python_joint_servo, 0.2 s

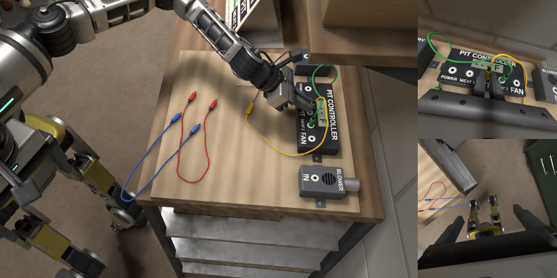R joints 137 34 -97 107 -47 98 -107, 324 -107 1194, 0 0 -100, 0 -100 0, 110. L joints 82 66 -96 90 39 -48 70, 600 445 942, 72 28 -64, 36 -93 0, 10. Torso joints 408. Base. Camera 667 -175 1667, -28 48 -83, 89 45 -4
right.servo_j([2.397, 0.597, -1.700, 1.860, -0.821, 1.706, -1.871])
right.gripper.move(0.110)
left.servo_j([1.436, 1.153, -1.678, 1.574, 0.676, -0.837, 1.221])
left.gripper.move(0.010)
torso.move(0.408)
base.move(0.000, 0.000, 0.000)

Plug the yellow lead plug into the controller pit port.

right.servo_j([2.397, 0.595, -1.700, 1.858, -0.821, 1.707, -1.872])
left.servo_j([1.439, 1.151, -1.678, 1.569, 0.691, -0.840, 1.209])
left.gripper.move(0.000)
